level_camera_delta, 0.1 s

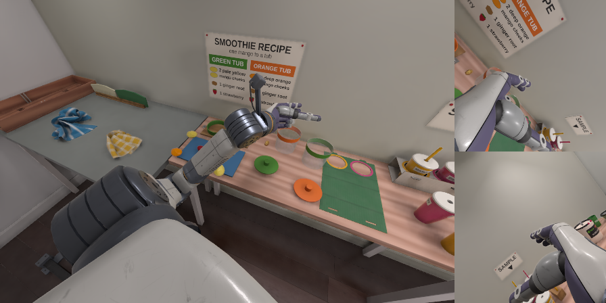R 564 243 -97, 6 2 100, 93 -36 -5, 96, tips 15 -12 123, 21 106 124, 4 106 125, -13 107 122, -28 104 102. L 226 276 434, 100 5 4, 5 -31 -95, 96, tips 15 12 123, 23 -106 124, 6 -106 125, -11 -40 68, -21 -38 65. Base. Head 48 45. Camera 598, 0 71 71, 100 0 0

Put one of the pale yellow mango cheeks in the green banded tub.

L500500500501501501500t500497501i500504500m500503500r500500498l500498495 B500500500
